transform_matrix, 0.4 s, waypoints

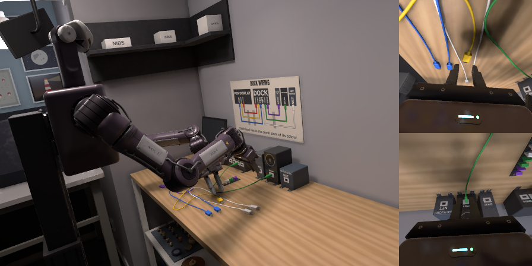R 686 -124 97, 52 1 -85, 0 100 1, 17. L 498 -89 53, 2 -49 -87, 100 5 0, 31. Base. Camera -34 -1032 554, 45 87 -22, 86 -49 -15
right matrix: -0.853 -0.005 0.522 0.686 0.000 1.000 0.009 -0.124 -0.522 0.007 -0.853 0.097; gripper: 0.017
left matrix: -0.043 0.999 0.021 0.498 0.871 0.048 -0.489 -0.089 -0.489 -0.003 -0.872 0.053; gripper: 0.031
base: 0.000 0.000 0.000

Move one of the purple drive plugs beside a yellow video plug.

right matrix: -0.853 -0.004 0.522 0.685 0.000 1.000 0.008 -0.124 -0.522 0.007 -0.853 0.188
left matrix: -0.044 0.999 0.021 0.497 0.871 0.048 -0.489 -0.089 -0.489 -0.004 -0.872 0.155
